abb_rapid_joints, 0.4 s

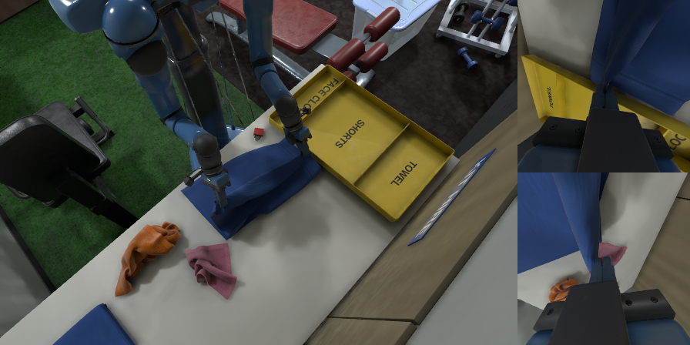R joints 6 -16 140 -14 -91 -104, 408 -305 156, 50 -30 -81, 87 14 48, 3. L joints -28 -5 120 -14 -88 -65, 462 71 90, 50 0 -87, -87 0 -50, 5. Torso joints 685. Base. Camera 781 -435 1206, -32 26 -91, 70 71 -4
T_ROB_R: MoveAbsJ [6.0,-16.2,140.4,-14.1,-91.3,-104.3], vmax, fine, tool0;
T_ROB_R: g_MoveTo 3.1;
T_ROB_L: MoveAbsJ [-28.1,-5.3,120.1,-13.5,-88.2,-64.8], vmax, fine, tool0;
T_ROB_L: g_MoveTo 5.2;
Set_torso [685.1];
Set_base [0.0,0.0,0.0];

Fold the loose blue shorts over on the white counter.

T_ROB_R: MoveAbsJ [1.4,-24.3,138.4,-21.5,-87.2,-103.6], vmax, fine, tool0;
T_ROB_R: g_MoveTo 0.0;
T_ROB_L: MoveAbsJ [-31.9,-12.2,121.4,-17.6,-80.0,-59.6], vmax, fine, tool0;
T_ROB_L: g_MoveTo 0.0;
Set_base [-0.1,0.0,0.0];
